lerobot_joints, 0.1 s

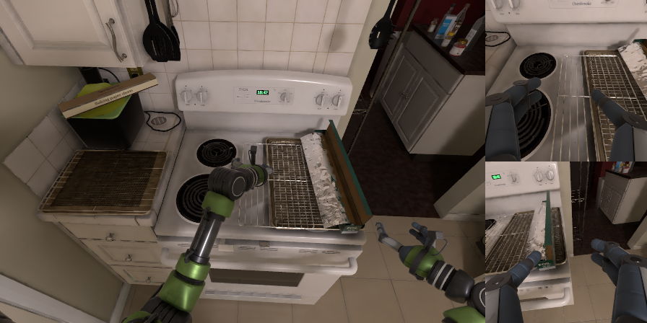R joints 56 -10 124 75 -103 38, 454 -409 190, 91 -4 -42, -4 -100 0, 76, tips 0 -47 146, 12 46 147, -12 46 147. L joints -22 12 106 21 -62 88, 668 4 190, 82 6 -57, 0 -99 -11, 75, tips 0 47 145, 12 -46 147, -12 -46 147. Torso joints 731. Camera 112 3 821, 67 4 -74, 5 -100 0
{"right_j1.pos": 56.4, "right_j2.pos": -10.1, "right_j3.pos": 123.7, "right_j4.pos": 75.2, "right_j5.pos": -103.3, "right_j6.pos": 37.5, "right_grip.pos": 60, "right_thumb_x.pos": 0.0, "right_thumb_y.pos": -47.1, "right_thumb_z.pos": 145.7, "right_index_x.pos": 11.5, "right_index_y.pos": 46.0, "right_index_z.pos": 146.9, "right_middle_x.pos": -11.5, "right_middle_y.pos": 46.0, "right_middle_z.pos": 146.9, "left_j1.pos": -21.6, "left_j2.pos": 11.8, "left_j3.pos": 106.2, "left_j4.pos": 21.3, "left_j5.pos": -62.1, "left_j6.pos": 87.7, "left_grip.pos": 60, "left_thumb_x.pos": 0.0, "left_thumb_y.pos": 46.9, "left_thumb_z.pos": 145.4, "left_index_x.pos": 11.5, "left_index_y.pos": -45.6, "left_index_z.pos": 146.7, "left_middle_x.pos": -11.5, "left_middle_y.pos": -45.6, "left_middle_z.pos": 146.7, "t1.pos": 731.0}

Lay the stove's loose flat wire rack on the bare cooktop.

{"right_j1.pos": 56.3, "right_j2.pos": -10.4, "right_j3.pos": 122.9, "right_j4.pos": 74.9, "right_j5.pos": -103.0, "right_j6.pos": 36.5, "right_grip.pos": 61, "right_thumb_x.pos": 0.0, "right_thumb_y.pos": -47.6, "right_thumb_z.pos": 145.9, "right_index_x.pos": 11.5, "right_index_y.pos": 46.4, "right_index_z.pos": 146.9, "right_middle_x.pos": -11.5, "right_middle_y.pos": 46.4, "right_middle_z.pos": 146.9, "left_j1.pos": -21.5, "left_j2.pos": 11.6, "left_j3.pos": 105.7, "left_j4.pos": 21.5, "left_j5.pos": -61.4, "left_j6.pos": 87.3, "left_grip.pos": 60, "left_thumb_x.pos": 0.0, "left_thumb_y.pos": 47.2, "left_thumb_z.pos": 145.4, "left_index_x.pos": 11.5, "left_index_y.pos": -45.9, "left_index_z.pos": 146.7, "left_middle_x.pos": -11.5, "left_middle_y.pos": -45.9, "left_middle_z.pos": 146.7, "t1.pos": 706.1}
